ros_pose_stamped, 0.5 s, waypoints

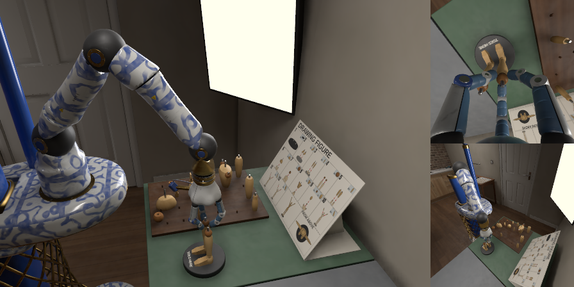R 455 -180 138, 0 0 -100, 81 59 0, 21, tips 0 -19 146, 16 10 146, -16 9 146. Base. Camera 332 -933 828, 18 85 -49, 98 -21 -2
pose: {position: {x: 0.4545, y: -0.1801, z: 0.1382}, orientation: {x: -0.455, y: -0.891, z: 0.001, w: 0.001}}
gripper: {position: 0.0213}
thumb: {thumb_x: 0.0000, thumb_y: -0.0190, thumb_z: 0.1459}
index: {index_x: 0.0161, index_y: 0.0096, index_z: 0.1460}
middle: {middle_x: -0.0160, middle_y: 0.0086, middle_z: 0.1458}
base: {forward: 0.0000, left: 0.0000, turn_left: 0.000}

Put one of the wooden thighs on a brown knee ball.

gripper: {position: 0.0668}
thumb: {thumb_x: 0.0000, thumb_y: -0.0413, thumb_z: 0.1470}
index: {index_x: 0.0358, index_y: 0.0211, index_z: 0.1469}
middle: {middle_x: -0.0358, middle_y: 0.0205, middle_z: 0.1467}
base: {forward: 0.0000, left: -0.0001, turn_left: 0.000}
